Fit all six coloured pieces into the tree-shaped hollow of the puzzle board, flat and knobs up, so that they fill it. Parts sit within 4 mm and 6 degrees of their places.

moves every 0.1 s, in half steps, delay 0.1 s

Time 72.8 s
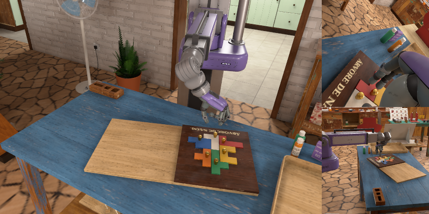C533 R551635451500600497598499480034t515523622i524572623m506572623r492531578l482531569e529584480

R382456516502568500500l500501501
R371458518502574500500
R373462519502574500500
R377468517502572500500
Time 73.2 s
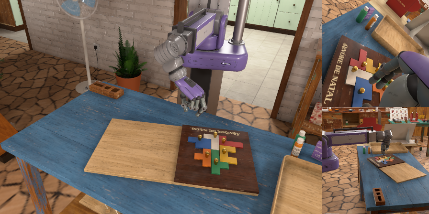C533 R528627454500600499579500438034t515523622i524572623m506572623r492531578l482532570e513577493

R396474514502560500500
R419482512502546502500
R444490508500532502500
R469494505500518502500
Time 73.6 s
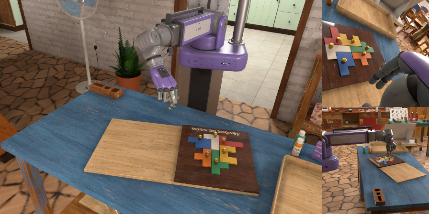C533 R509622456500600500550500413034t515523622i524572623m506572623r492531578l482532570e505574500

R487498502500508502500
R496498501
hold
R500498500500500500500
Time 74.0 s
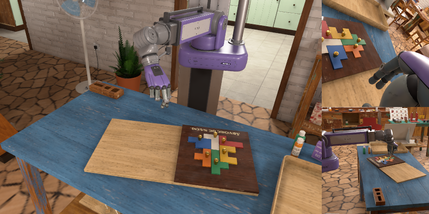C533 R506622457500600500545500411034t515523622i524572623m506572623r492531578l482532570e504574501

hold
hold
hold
hold
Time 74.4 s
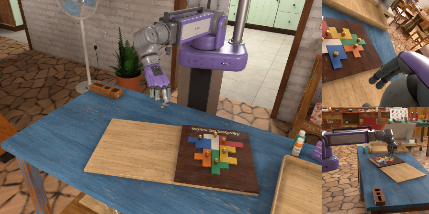C533 R506622457500600500545500411034t515523622i524572623m506572623r492531578l482532570e504574500

hold
hold
hold
hold
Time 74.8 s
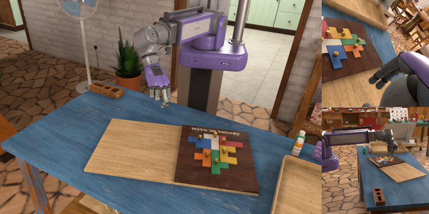C533 R506622457500600500545500411034t515523622i524572623m506572623r492531578l482532570e504574500

done
